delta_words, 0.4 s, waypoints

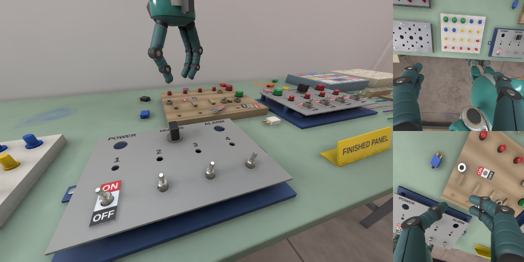R -40 63 337, 2 100 0, 68 -1 73, 39, tips 0 -29 145, 12 27 147, -12 27 147. L -360 -209 4, 0 100 0, 95 0 30, 126, tips 0 75 145, 12 -74 147, -12 -74 147. Base. Head -18 33. Camera 181, 0 55 84, 100 0 0

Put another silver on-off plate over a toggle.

R right 19 down 16 away 82 tipaway 1 cw 20 tipleft 1 open 1t500500500i500500500m500499500 L right 0 E500499
